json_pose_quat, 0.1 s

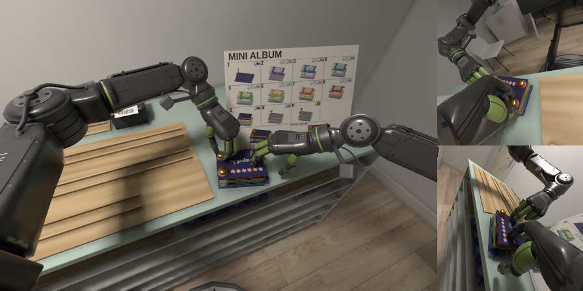R 440 -98 850, 7 26 -96, 18 95 27, 67, tips 15 6 124, 23 88 125, 7 88 125, -10 40 66, -21 39 59. L 462 38 865, -5 1 -100, 53 85 -2, 14, tips 14 -33 124, 24 -61 125, 6 -62 125, -10 -42 56, -22 -42 51. Base. Head 6 46. Camera 100 7 1268, 69 7 -72, 10 -100 0
{"right": {"position": [0.440, -0.098, 0.850], "rotation": [0.023, 0.093, 0.986, 0.134], "gripper": 0.067, "thumb": [0.015, 0.006, 0.124], "index": [0.023, 0.088, 0.125], "middle": [0.007, 0.088, 0.125], "ring": [-0.010, 0.040, 0.066], "little": [-0.021, 0.039, 0.059]}, "left": {"position": [0.462, 0.038, 0.865], "rotation": [0.023, -0.277, -0.961, 0.002], "gripper": 0.014, "thumb": [0.014, -0.033, 0.124], "index": [0.024, -0.061, 0.125], "middle": [0.006, -0.062, 0.125], "ring": [-0.010, -0.042, 0.056], "little": [-0.022, -0.042, 0.051]}, "base": [0.000, 0.000, 0.000], "head": [0.100, 0.799]}

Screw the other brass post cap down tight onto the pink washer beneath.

{"right": {"position": [0.437, -0.101, 0.830], "rotation": [0.010, 0.094, 0.990, 0.105], "gripper": 0.052, "middle": [0.006, 0.078, 0.127]}, "left": {"position": [0.463, 0.038, 0.866], "rotation": [0.018, -0.481, -0.877, -0.003], "gripper": 0.000, "thumb": [0.015, -0.046, 0.119], "index": [0.022, -0.051, 0.122], "middle": [0.006, -0.053, 0.121], "ring": [-0.010, -0.043, 0.056]}}
